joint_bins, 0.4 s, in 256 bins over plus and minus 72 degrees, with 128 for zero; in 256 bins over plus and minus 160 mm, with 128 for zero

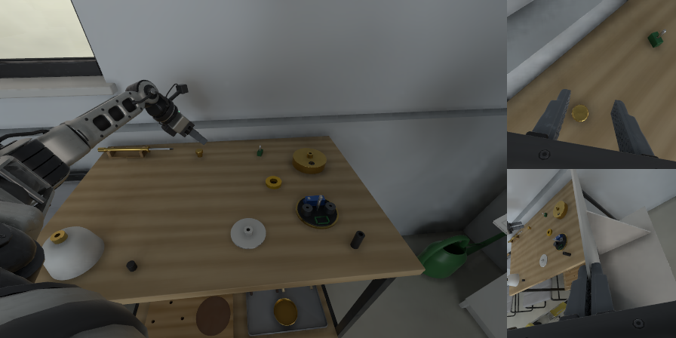R joints 120 68 -96 50 -46 100 -27, 481 -454 1151, 34 68 -65, 50 -72 -49, 3. L joints 43 66 -30 65 -91 65 -36, 547 516 880, 56 -22 -80, -36 -93 1, 50. Torso joints 357. Base. Head 31 39. Camera 114 44 1241, 67 40 -63, 52 -86 0

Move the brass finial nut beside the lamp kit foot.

128 128 128 128 128 128 128 0 126 126 128 123 130 127 120 116 128 128 128 128 128 128
